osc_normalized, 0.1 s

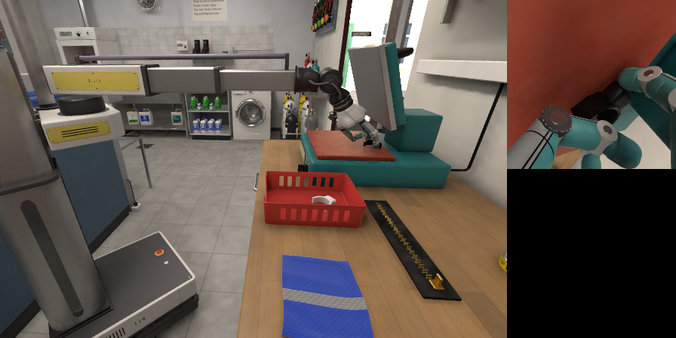R 725 -750 981, 42 -41 -81, 57 -58 58, 50, tips 0 29 102, 30 17 147, -31 18 148. Camera -57 -1094 1247, 58 69 -42, 76 -65 -1

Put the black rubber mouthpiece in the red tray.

[-0.044, 0.011, 0.018, -0.010, -0.022, -0.029, 0.52, 0.000, 0.000, 0.000, 0.000, 0.000, 0.000, 0.000, 0.000, 0.000]
